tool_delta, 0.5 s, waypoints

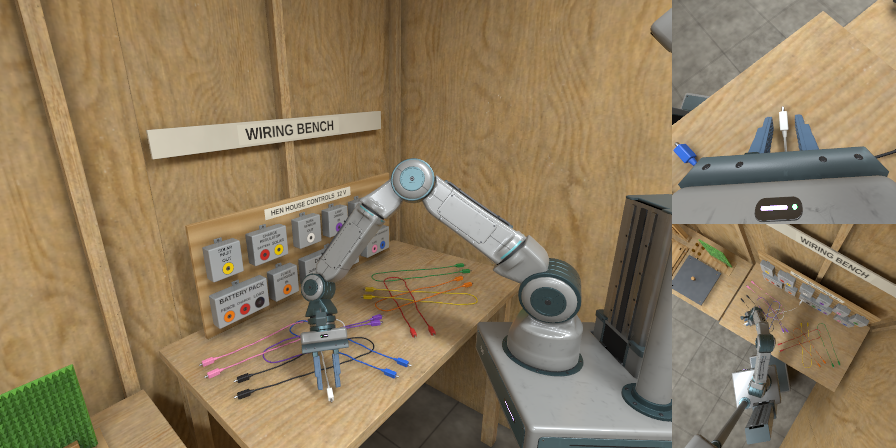R -48 626 720, 8 82 -56, -99 -1 -16, 31. Base. Camera 658, -2 31 95, 100 5 0

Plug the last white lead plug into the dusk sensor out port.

R492500517 B500500500
